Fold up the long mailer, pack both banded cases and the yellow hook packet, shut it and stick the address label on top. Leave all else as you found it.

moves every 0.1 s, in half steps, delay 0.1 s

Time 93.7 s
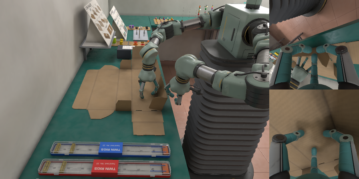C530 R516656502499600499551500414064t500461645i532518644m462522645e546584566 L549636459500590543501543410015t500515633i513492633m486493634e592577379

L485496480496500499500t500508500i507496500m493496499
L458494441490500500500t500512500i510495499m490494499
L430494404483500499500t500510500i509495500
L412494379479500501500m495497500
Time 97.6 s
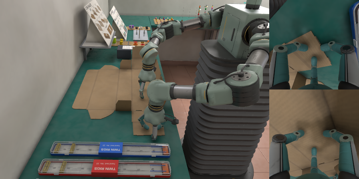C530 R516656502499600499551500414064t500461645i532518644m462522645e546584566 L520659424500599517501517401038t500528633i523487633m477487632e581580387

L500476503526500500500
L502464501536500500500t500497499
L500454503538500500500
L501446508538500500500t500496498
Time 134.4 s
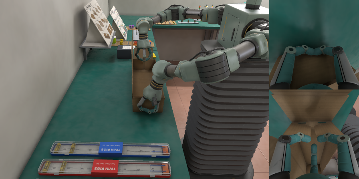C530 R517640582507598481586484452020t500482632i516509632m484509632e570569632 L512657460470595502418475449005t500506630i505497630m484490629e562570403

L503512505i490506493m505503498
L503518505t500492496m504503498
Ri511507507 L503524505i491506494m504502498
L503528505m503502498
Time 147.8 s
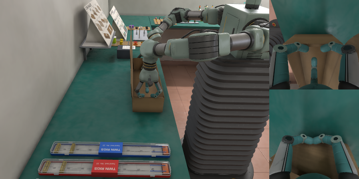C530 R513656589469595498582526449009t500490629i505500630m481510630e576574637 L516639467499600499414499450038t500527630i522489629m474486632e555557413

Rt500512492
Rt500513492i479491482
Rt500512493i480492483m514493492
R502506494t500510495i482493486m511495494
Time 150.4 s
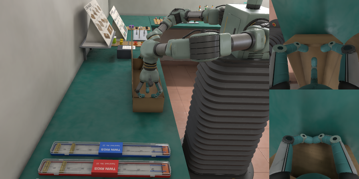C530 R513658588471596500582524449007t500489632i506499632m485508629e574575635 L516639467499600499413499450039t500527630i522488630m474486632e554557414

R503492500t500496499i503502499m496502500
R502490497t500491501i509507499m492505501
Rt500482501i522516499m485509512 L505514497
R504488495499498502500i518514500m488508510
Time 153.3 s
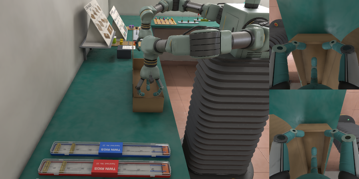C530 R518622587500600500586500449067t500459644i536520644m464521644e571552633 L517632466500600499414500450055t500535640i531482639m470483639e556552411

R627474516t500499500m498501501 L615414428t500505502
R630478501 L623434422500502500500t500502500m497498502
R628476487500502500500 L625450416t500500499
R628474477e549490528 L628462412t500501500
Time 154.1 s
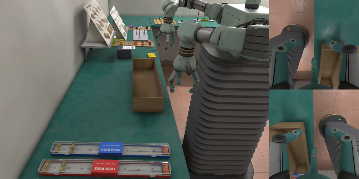C530 R553613586499600500586501449074t500455647i539523647m461522646e589549646 L551613443499600500413499451075t500545647i539477646m461477646e586543383

hold
hold
hold
hold
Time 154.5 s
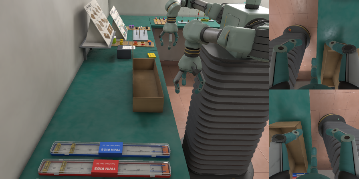C530 R556613586500600500586500448074t500455647i539523647m461522646e590549647 L554612442500600499413500451075t500545647i539477646m461477646e589543382

hold
R504496501
R504496501 L504496498
hold
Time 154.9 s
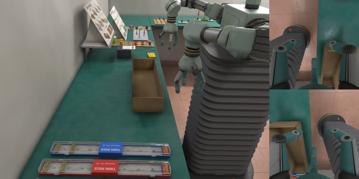C530 R556612586500600500586500449074t500455647i539523647m461522646e590549647 L554612442500600499413500451075t500545647i539477646m461477646e589543382

hold
L504498501
hold
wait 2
B501503496
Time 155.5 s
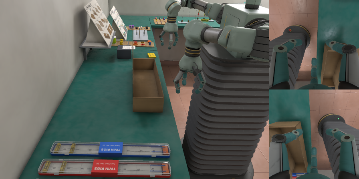C530 R556612586500600500586500449074t500455647i539523647m461522646e590549647 L555612442500600499413500451075t500545647i539477646m461477646e589543381

B505513483
B510527464
B515538449
B516540446
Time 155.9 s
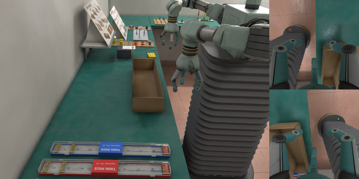C530 R559612586500600500583500445074t500455647i539523647m461522646e595549644 L550611443500600499411499455075t500545647i539477646m461477646e581543379

B514535454
B509523471
hold
R512500514
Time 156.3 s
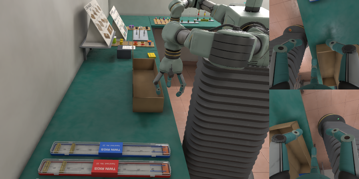C530 R561612579500600501576500434074t500455647i539523647m461522646e606549636 L534613438501600500406501467075t500545647i539477646m461477646e558543375

hold
hold
hold
hold
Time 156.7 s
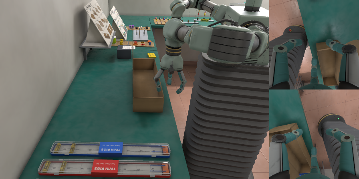C530 R563612583500600500575500434074t500455647i539523647m461522646e606549636 L536611442500600499406499467075t500545647i539477646m461477646e558543375

L498500493
hold
R505498504500500500500
R505498504
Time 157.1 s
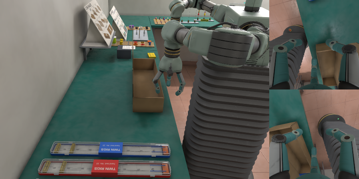C530 R561612581500600500575500434074t500455647i539523647m461522646e606549636 L534612439500600500406500467075t500545647i539477646m461477646e558543375

hold
hold
hold
L502510481500528500500t500508500i506497500m493496500
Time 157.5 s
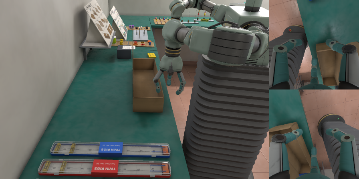C530 R562612582500600500575500434074t500455647i539523647m461522646e606549636 L535612440500600499406500467075t500545647i539477646m461477646e558543375

L503520461500558500500t500513500i511494500m489494500
L502528446500582500500m490494500
L503532438500594500500
L500534436500598500500
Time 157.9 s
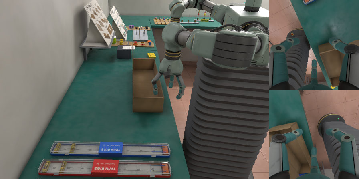C530 R562612581500600500575500434074t500455647i539523647m461522646e606549636 L535614436500600499401500487095t500556647i548472647m452473647e561545372

L494536434500600500500
L478534431500600500500
L456534427500600500500
L418530420500596500500
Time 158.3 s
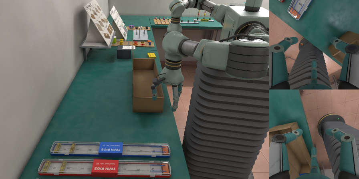C530 R562612581500600500575500434074t500455647i539523647m461522646e606549636 L534620426500600500407500537100t500558647i550471646m450471647e568549366

L381526416500592500500
L353524412500590500500e456508526
L336522411499588502500
L331522410500586503500
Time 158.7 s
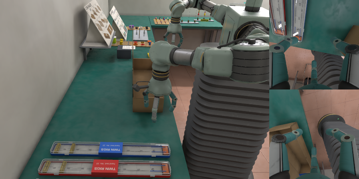C530 R562612581500600500575500434074t500455647i539523647m461522646e606549636 L519624414501600500436500576100t500558647i550471646m450471647e568550366

L330522412500584503500
L341518417500578503500
L352516423500574503500
L378512439500562503500
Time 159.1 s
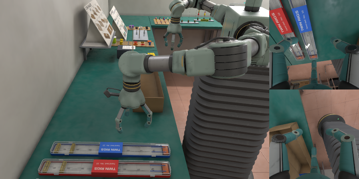C530 R562612581500600500575500434074t500455647i539523647m461522646e606548636 L493628400501600501474500596100t500558647i550471646m450471647e556551375

L421506461
L459502481
L487498494498510503500
hold
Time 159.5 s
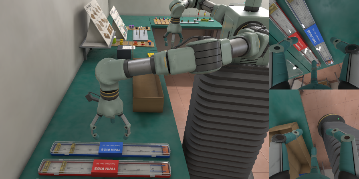C530 R562612581500600500575500434074t500455647i539523647m461522646e606548636 L478630393501600501499499600100t500558647i550471646m450471647e546554385

L502496501499502502500
hold
hold
hold
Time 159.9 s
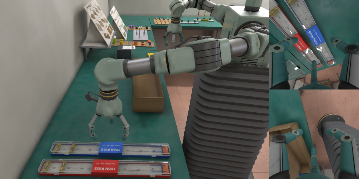C530 R562612581500600500575500434074t500455647i539523647m461522646e606548636 L477630392500600500501500600100t500558647i550471646m450471647e546554385

hold
hold
hold
L503496502
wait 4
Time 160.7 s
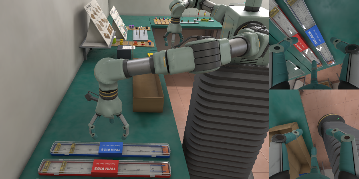C530 R562612581500600500575500434074t500455647i539523647m461522646e606548636 L477630393500600500501500600100t500558647i550471646m450471647e546554385

L501528498
L500560497
L499588494
L497596495
L498590496
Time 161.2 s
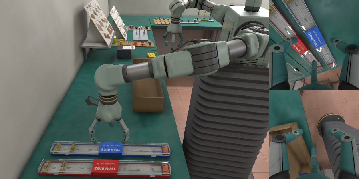C530 R562612581500600500575500434074t500455647i539523647m461522646e606548636 L477637392500600500501500600100t500558647i550471646m450471647e544558386

L500578497
L502566497
L503554500
L503538500
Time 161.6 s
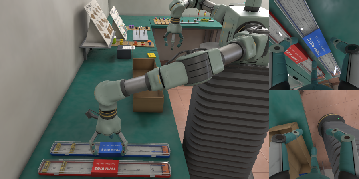C530 R562612581500600500575500434074t500455647i539523647m461522646e606548636 L476650392500600500501500600100t500558647i550471646m450471647e542566389

hold
hold
hold
hold
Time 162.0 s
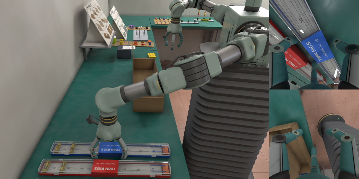C530 R562612581500600500575500434074t500455647i539523647m461522646e606548636 L476655391500600500501500600100t500558647i550471646m450471647e542569390

Lt500494500i496502500m504502500
Lt500487500i489506500m511506500
hold
Li496503500m504503500
Lt500503500i496503500m504503500
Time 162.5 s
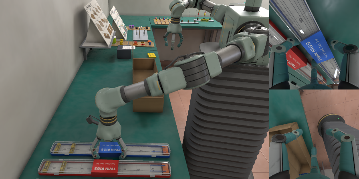C530 R562612581500600500575500434074t500455647i539523647m461522646e606548636 L476655391500600500501500600081t500548647i542475647m458475647e542569390

Lt500492498i489507498m511507498
Lt500481496i477514494m523514494
Lt500473493i471517490m529517490
Lt500478495i482514494m518514494
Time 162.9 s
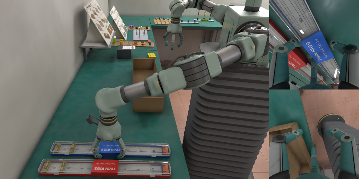C530 R562612581500600500575500434074t500455647i539523647m461522646e606548636 L476655391500600500501500600070t500547646i534478646m466478646e542569390

Lt500482497i491510497m509510497
Lt500486498i500508500m500508500
Lt500489498i503507500m497507500
Lt500490499i504506501m496506501
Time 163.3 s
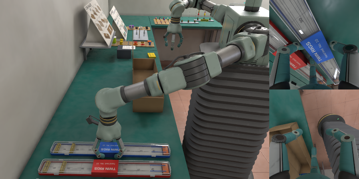C530 R562612581500600500575500434074t500455647i539523647m461522646e606548636 L476655391500600500501500600060t500547646i526479644m474478644e542569390

Lt500491499i504506500m496506500
hold
L504490501t500489499i503507500m497507500
L504462501i502507500m498507500
L512432501
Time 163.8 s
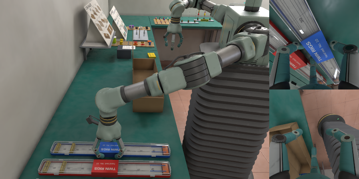C530 R562612581500600500575500434074t500455647i539523647m461522646e606548636 L476655391500600500501500600062t500548647i527479645m473479645e542569390

L544416499t500488498
L584418500t500487498i501508499m499508499
L625434500
L652448501
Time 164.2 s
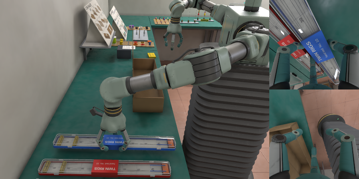C530 R562612581500600500575500434074t500455647i539523647m461522646e606548636 L482644391500600500501500600061t500548647i527479645m473479645e547562383

L667458502
L672460506
L667456518501496498500
L656448534501490498500
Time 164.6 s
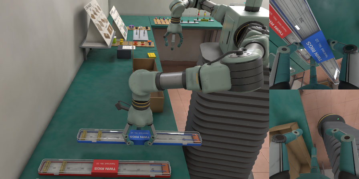C530 R562612581500600500575500434074t500455647i539523647m461522646e606548636 L506638391499600500501500600061t500548647i527479645m473479645e566557367

L625438571501478498500t500488498i502508499m498508499
L586432607500464500500
L546442638498454499500
L517460659500446497500
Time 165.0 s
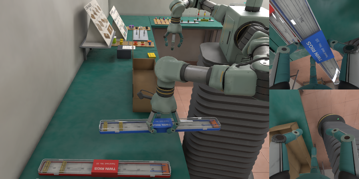C530 R562612581500600501575500434074t500455647i539523647m461522646e606549636 L525629402499600500489500599061t500549647i527480644m473480644e581558359

L500478668500442497500
L493488673501440498500t500486498i502508500m498509500
L492494675503440500500e367480601
L493496676502440501500
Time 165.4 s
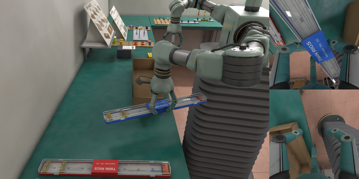C530 R562612581500600500575500434074t500455647i539523647m461522646e606549636 L524626426500600499461501592061t500549647i527480644m473480645e565554367

L496496676502440501500i498506499m502506499
L496496676502440501500t500485498i497506499m503506499
L499498675503438500500
L502498675503438500500i498507499
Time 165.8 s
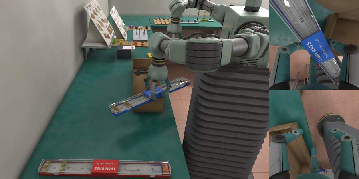C530 R562612581500600500575500434074t500455647i539523647m461522646e606548636 L523626453500600499435500576061t500548647i526479645m474479645e546552385

L502496675503440500500t500486498i499508499
L503496673502440501500
L503496673502440501500t500487498i500508499m501507499
L505496675502440501500t500488498
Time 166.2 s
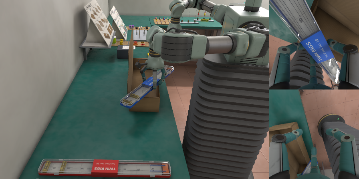C530 R562612581500600500575500434074t500455647i539523647m461522646e606548636 L522626479500600500414500552061t500548647i526479645m473479645e532555407

L505496675502440501500i501507499
L505496675500440500500
L503496673502440501500i500507499
L504498666502442501500
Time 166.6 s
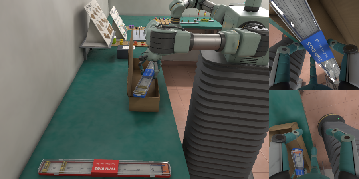C530 R562612582500600500575500434074t500455647i539523647m461522646e606548636 L522626505500600499403500523061t500548647i526479645m474479645e525558432

L503498625502456501500
L504496575i500506499m500506499
hold
L502496507
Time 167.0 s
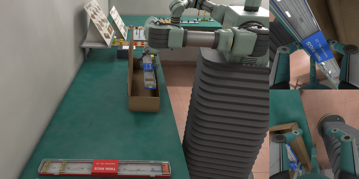C530 R562612582500600500575500434074t500455647i539523647m461522646e606548636 L523626524500600499400500500061t500548647i526479644m473479645e524561454

hold
hold
hold
hold
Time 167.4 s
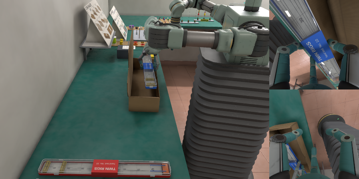C530 R562612581500600500575500434074t500455647i539523647m461522646e606548636 L523626525500600500400500500061t500548647i526479644m473479645e525561455

Li501505500m500505499
L501496496
hold
Lt500489499m499506500
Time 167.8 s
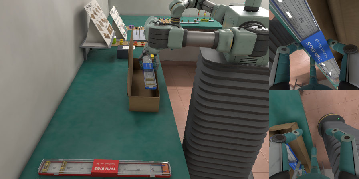C530 R562612582500600500575500434074t500455647i539523647m461522646e606548636 L523626525500600500400500500062t500548646i527479645m474478645e525561455

Lm498506500
Lt500490499i501505500
hold
hold
L486530499500504500500
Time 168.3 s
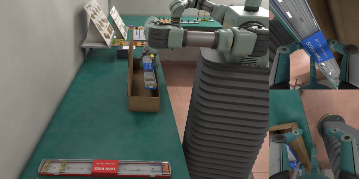C530 R562612582500600500575500434074t500455647i539523647m461522646e606548636 L522626525500600500400500500062t500548647i527479645m473479645e525561455

L473564499500508500500
L473594499
L481604498
L491606498
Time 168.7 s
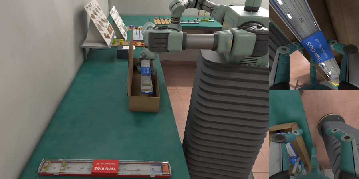C530 R562612582500600500575500434074t500455647i539523647m461522646e606548636 L519635525500600500400500503062t500548647i527479645m473479645e525565455

L500604497502502501500
L501588498
L504566498
L501538498
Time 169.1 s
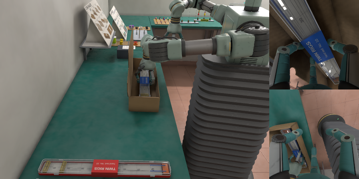C530 R562612582500600500575500434074t500455647i539523647m461522646e606548636 L518651525500600500400500504062t500548647i527479645m473479645e526576456

L502518497
hold
L502500497
hold
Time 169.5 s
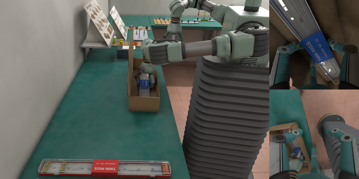C530 R562612582500600500575500434074t500455647i539523647m461522646e606548636 L518655525500600500400500504062t500548647i527479645m473478645e527579457

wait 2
Lt500492499i500504500m499503500
Lt500497500i500501500m500501500
Lt500501500i501500501m499500501
Lt500502500i502499501m498499501
Lt500503500i504499501m497499501
Lt500504500i505498501m496498501
Lt500505500i512497501m488497501
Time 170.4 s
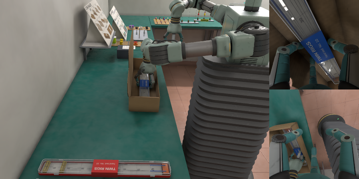C530 R562612582500600500575500434074t500455647i539523647m461522646e606548636 L518655525500600500400500504067t500551647i529477646m471477646e527579457

Lt500502500i513497501m487497501
Lt500499500i511498500m488498500
Li507499500m493499500
Lm496500500
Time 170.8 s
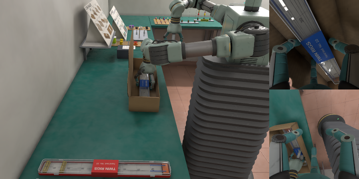C530 R562612582500600500575500434074t500455647i539523647m461522646e606548636 L518655525500600500400500504085t500553647i542474647m458474647e527579457

Li503500500m497500500
L501492498
L501466498
L501432498
L502388497
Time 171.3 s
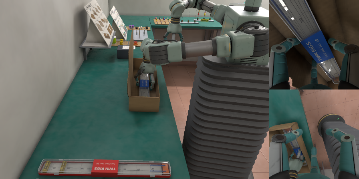C530 R562612582500600500575500434074t500455647i539523647m461522646e606548636 L518654525500600500400500504088t500552647i545474647m455474647e527579457

L508356493
L537350479
L572364460
L611390440
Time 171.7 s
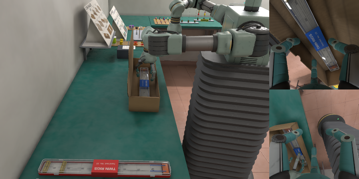C530 R562612582500600500575500434074t500455647i539523647m461522646e606548636 L519636525500600500400500504088t500552647i545474647m455474647e525567455

L627414430
L603444441
L564468461
hold
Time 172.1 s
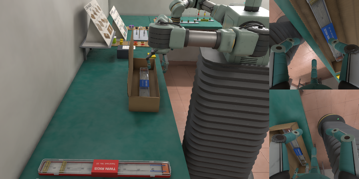C530 R562612582500600500575500434074t500455647i539523647m461522646e606548636 L535621516499600501400499504088t500552647i545474647m455474647e524558447

hold
hold
hold
hold
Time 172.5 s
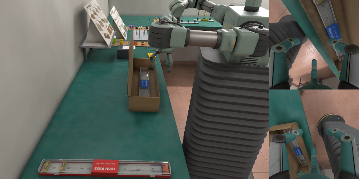C530 R562612582500600500575500434074t500455647i539523647m461522646e606548636 L539620514500600500400500504088t500552647i545474647m455474647e524557446

hold
hold
L504498498
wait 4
B502504500
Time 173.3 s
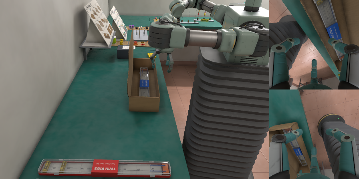C530 R562612582500600500575500434074t500455647i539523647m461522646e606548636 L539620514500600500400500504088t500552647i545474647m455474647e524557446

B507514500
B513526500
B515531500
L493500487 B512525500
